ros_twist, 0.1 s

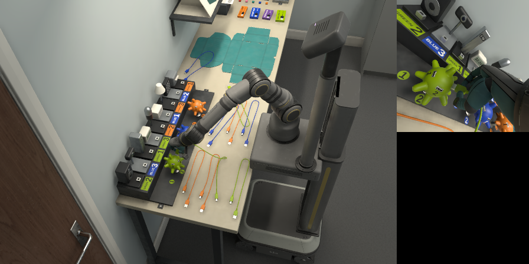R 489 231 102, -2 -10 -99, 97 -24 1, 5, tips 14 26 90, 15 50 92, 5 37 54. Base. Camera 19 1190 1491, 23 -60 -77, -96 -28 -7

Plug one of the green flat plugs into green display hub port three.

twist: {linear: {x: 0.001, y: 0.013, z: -0.016}, angular: {x: 0.03, y: -0.05, z: -0.25}}
gripper: {position: 0.000}
thumb: {thumb_x: 0.000, thumb_y: 0.000, thumb_z: 0.000}
index: {index_x: 0.001, index_y: -0.009, index_z: -0.009}
middle: {middle_x: 0.000, middle_y: 0.000, middle_z: 0.000}
cmd_vel: {linear: {x: 0.000, y: 0.000}, angular: {z: 0.00}}
